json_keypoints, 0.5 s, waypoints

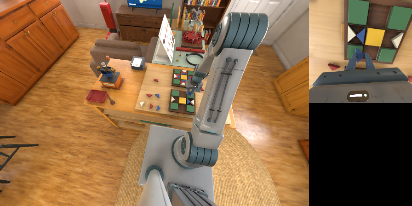R 501 -24 81, 0 0 -100, -22 98 0, 26. Base. Camera -13 162 756, 47 9 -88, 19 -98 0
{"arm": {"points": [501.1, -24.1, 201.0, 505.7, -46.3, 81.0, 495.6, -1.8, 81.1]}, "base": [0.0, 0.0, 0.000]}

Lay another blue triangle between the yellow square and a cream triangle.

{"arm": {"points": [447.2, 59.1, 191.0, 446.7, 39.3, 71.0, 445.5, 79.0, 71.1]}, "base": [0.5, 0.0, 0.000]}
